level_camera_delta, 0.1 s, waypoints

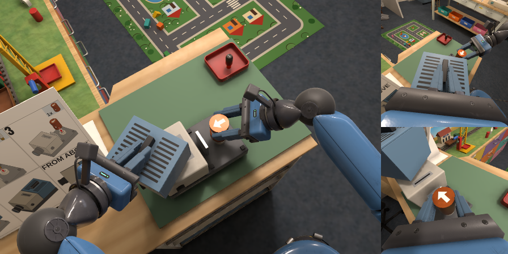R 15 669 278, -82 56 9, 10 -1 100, 46. L -146 550 177, 40 57 71, 87 0 -49, 14. Camera 807, -8 92 38, 100 8 0

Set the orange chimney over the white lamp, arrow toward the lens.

R501533499499501501490 L500499500499500500486
